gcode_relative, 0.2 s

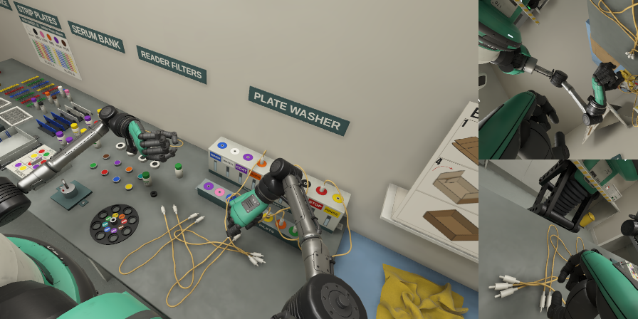R 441 -152 84, 6 10 -99, -88 47 0, 6, tips 17 32 106, 18 63 108, 6 43 74, -10 40 66, -22 39 60. L 463 68 278, 54 -84 10, 84 54 0, 6, tips 17 -32 106, 18 -62 108, 6 -44 74, -10 -40 66, -21 -39 59. Base. Camera 77 -306 754, 63 32 -70, 51 -86 7

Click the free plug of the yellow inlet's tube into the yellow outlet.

T1 G91 G1 X-12.5 Y-15.1 Z-28.2 A-8.2 B4.4 C11.8 S6.1
